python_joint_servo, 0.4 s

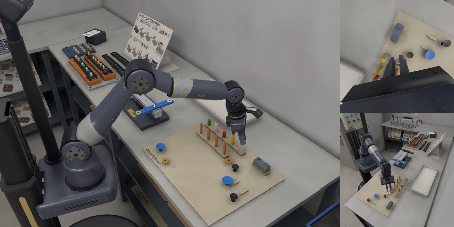R joints 10 49 52 -6 64 24, 681 -134 139, 23 -13 -97, -53 -85 -1, 15. Torso joints 486. Camera 144 -961 972, 23 77 -59, 95 -30 -3
arm.servo_j([0.182, 0.858, 0.913, -0.100, 1.122, 0.412])
arm.gripper.move(0.015)
torso.move(0.486)

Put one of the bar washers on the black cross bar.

arm.servo_j([0.029, 0.698, 1.172, -0.149, 1.044, 0.602])
arm.gripper.move(0.013)
